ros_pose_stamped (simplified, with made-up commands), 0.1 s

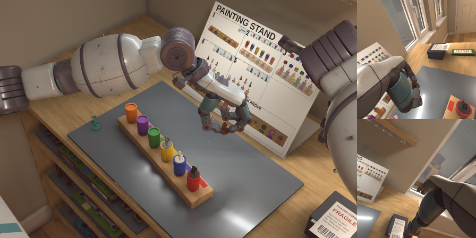R 705 -207 400, 12 1 -99, 99 -10 12, 119, tips 21 -14 152, 30 130 154, 6 130 155. L 685 84 142, -11 -17 -98, -77 64 -3, 8, tips 24 -36 134, 27 -75 135, 8 -54 87. Camera 55 -473 997, 46 55 -70, 76 -64 0
right_pose: {position: {x: 0.7053, y: -0.2072, z: 0.4002}, orientation: {x: 0.741, y: 0.669, z: 0.049, w: 0.038}}
right_gripper: {position: 0.1190}
right_thumb: {thumb_x: 0.0213, thumb_y: -0.0136, thumb_z: 0.1519}
right_index: {index_x: 0.0299, index_y: 0.1296, index_z: 0.1536}
right_middle: {middle_x: 0.0058, middle_y: 0.1303, middle_z: 0.1545}
left_pose: {position: {x: 0.6846, y: 0.0835, z: 0.1420}, orientation: {x: 0.419, y: -0.902, z: 0.057, w: 0.086}}
left_gripper: {position: 0.0082}
left_thumb: {thumb_x: 0.0238, thumb_y: -0.0360, thumb_z: 0.1335}
left_index: {index_x: 0.0265, index_y: -0.0751, index_z: 0.1353}
left_middle: {middle_x: 0.0084, middle_y: -0.0541, middle_z: 0.0870}

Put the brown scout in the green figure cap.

right_pose: {position: {x: 0.7050, y: -0.2071, z: 0.4001}, orientation: {x: 0.741, y: 0.669, z: 0.048, w: 0.038}}
right_thumb: {thumb_x: 0.0212, thumb_y: -0.0135, thumb_z: 0.1519}
right_index: {index_x: 0.0300, index_y: 0.1295, index_z: 0.1536}
right_middle: {middle_x: 0.0057, middle_y: 0.1302, middle_z: 0.1545}
left_pose: {position: {x: 0.6656, y: 0.1101, z: 0.1649}, orientation: {x: 0.542, y: -0.834, z: 0.068, w: 0.079}}
left_gripper: {position: 0.0057}
left_thumb: {thumb_x: 0.0239, thumb_y: -0.0371, thumb_z: 0.1326}
left_index: {index_x: 0.0265, index_y: -0.0737, index_z: 0.1347}
left_middle: {middle_x: 0.0084, middle_y: -0.0541, middle_z: 0.0877}
